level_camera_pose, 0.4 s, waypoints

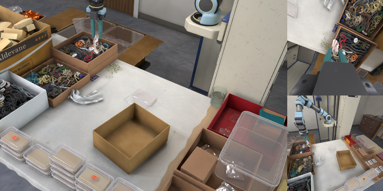R -170 687 1256, 0 100 0, -98 0 22, 22. Camera 896, 5 64 77, 100 -8 0
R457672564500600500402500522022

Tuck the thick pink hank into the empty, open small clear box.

R481675544500600501402500478013
